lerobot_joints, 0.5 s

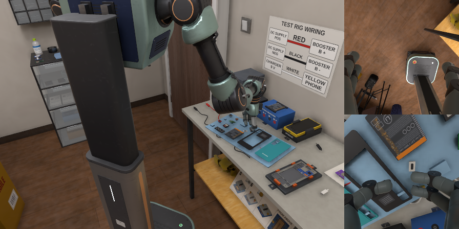R joints 1 22 79 23 -81 -33, 413 -392 44, 0 0 -100, 87 49 0, 25, tips 0 -22 130, 12 21 131, -12 21 131. L joints 26 11 87 11 -114 89, 540 307 251, 0 0 -100, 0 -100 0, 126, tips 0 75 145, 12 -74 147, -12 -74 147. Torso joints 905. Base. Camera -626 -538 775, 74 41 -54, 45 -89 -6
{"right_j1.pos": 1.0, "right_j2.pos": 22.1, "right_j3.pos": 78.9, "right_j4.pos": 22.5, "right_j5.pos": -80.6, "right_j6.pos": -33.5, "right_grip.pos": 20, "right_thumb_x.pos": 0.0, "right_thumb_y.pos": -21.8, "right_thumb_z.pos": 129.7, "right_index_x.pos": 11.5, "right_index_y.pos": 20.5, "right_index_z.pos": 130.9, "right_middle_x.pos": -11.5, "right_middle_y.pos": 20.7, "right_middle_z.pos": 131.0, "left_j1.pos": 26.5, "left_j2.pos": 11.0, "left_j3.pos": 87.4, "left_j4.pos": 10.8, "left_j5.pos": -113.8, "left_j6.pos": 89.4, "left_grip.pos": 100, "left_thumb_x.pos": 0.0, "left_thumb_y.pos": 75.1, "left_thumb_z.pos": 145.4, "left_index_x.pos": 11.5, "left_index_y.pos": -74.1, "left_index_z.pos": 146.5, "left_middle_x.pos": -11.5, "left_middle_y.pos": -74.1, "left_middle_z.pos": 146.5, "t1.pos": 904.6, "forward.pos": 0.0, "left.pos": 0.0, "turn_left.pos": 0.0}

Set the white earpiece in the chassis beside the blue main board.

{"right_j1.pos": 3.5, "right_j2.pos": 18.1, "right_j3.pos": 75.6, "right_j4.pos": 18.3, "right_j5.pos": -79.4, "right_j6.pos": -32.2, "right_grip.pos": 20, "right_thumb_x.pos": 0.0, "right_thumb_y.pos": -21.7, "right_thumb_z.pos": 129.7, "right_index_x.pos": 11.5, "right_index_y.pos": 19.8, "right_index_z.pos": 130.9, "right_middle_x.pos": -11.5, "right_middle_y.pos": 20.8, "right_middle_z.pos": 131.0, "left_j1.pos": 26.5, "left_j2.pos": 11.1, "left_j3.pos": 87.4, "left_j4.pos": 10.9, "left_j5.pos": -113.9, "left_j6.pos": 89.5, "left_grip.pos": 100, "left_thumb_x.pos": 0.0, "left_thumb_y.pos": 75.2, "left_thumb_z.pos": 145.4, "left_index_x.pos": 11.5, "left_index_y.pos": -74.1, "left_index_z.pos": 146.5, "left_middle_x.pos": -11.5, "left_middle_y.pos": -74.1, "left_middle_z.pos": 146.5, "t1.pos": 904.6, "forward.pos": 0.0, "left.pos": 0.0, "turn_left.pos": 0.0}
